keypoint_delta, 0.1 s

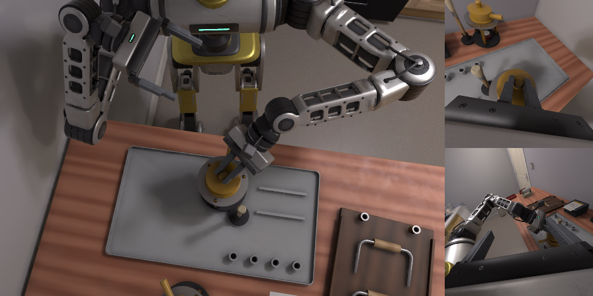R -80 589 338, 89 29 -35, -40 11 -91, 110. L -2 801 170, -60 64 -48, -63 0 78, 20. Base. Camera 979, -1 96 28, 100 1 0

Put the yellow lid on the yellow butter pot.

R500500500 L500502500503500496497500504
